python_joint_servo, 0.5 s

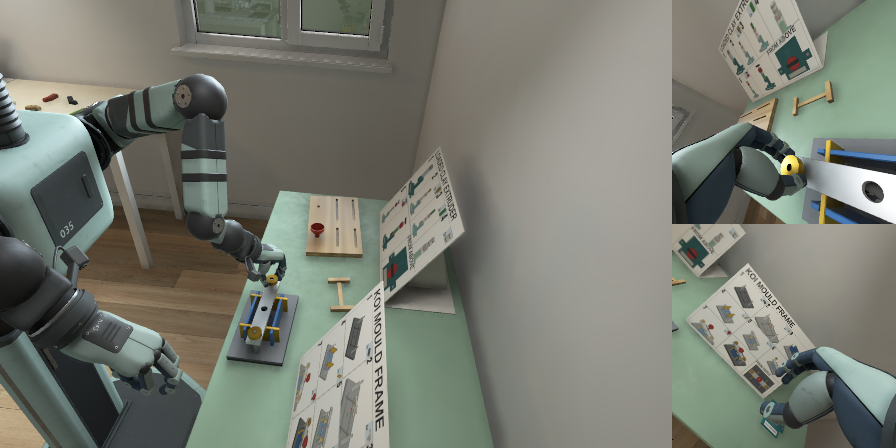R joints 169 67 43 135 74 -5 -28, 404 -299 329, 1 0 -100, 100 -1 1, 34, tips 12 16 104, 20 63 105, 5 63 105, -8 34 55. L joints 119 -11 35 110 61 2 70, 454 130 88, 0 0 -100, -63 -77 0, 23, tips 13 -20 105, 18 -55 106, 4 -55 107, -8 -34 56. Torso joints 766. Base. Camera 637 -561 792, -5 80 -60, 99 10 6
right.servo_j([2.952, 1.177, 0.755, 2.349, 1.300, -0.091, -0.489])
right.gripper.move(0.034)
right.move_thumb(0.012, 0.016, 0.104)
right.move_index(0.020, 0.063, 0.105)
right.move_middle(0.005, 0.063, 0.105)
right.move_ring(-0.008, 0.034, 0.055)
left.servo_j([2.069, -0.190, 0.605, 1.926, 1.064, 0.040, 1.229])
left.gripper.move(0.023)
left.move_thumb(0.013, -0.020, 0.105)
left.move_index(0.018, -0.055, 0.106)
left.move_middle(0.004, -0.055, 0.107)
left.move_ring(-0.008, -0.034, 0.056)
torso.move(0.766)
base.move(0.000, 0.000, 0.000)

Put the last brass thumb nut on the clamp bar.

right.servo_j([2.950, 1.181, 0.753, 2.350, 1.300, -0.087, -0.491])
right.gripper.move(0.035)
right.move_index(0.020, 0.062, 0.105)
right.move_ring(-0.008, 0.034, 0.056)
left.servo_j([2.176, 0.047, 0.361, 2.184, 0.405, 0.609, 0.132])
left.gripper.move(0.007)
left.move_thumb(0.011, -0.033, 0.102)
left.move_index(0.017, -0.053, 0.106)
left.move_middle(0.004, -0.051, 0.105)
left.move_ring(-0.008, -0.035, 0.055)
torso.move(0.767)
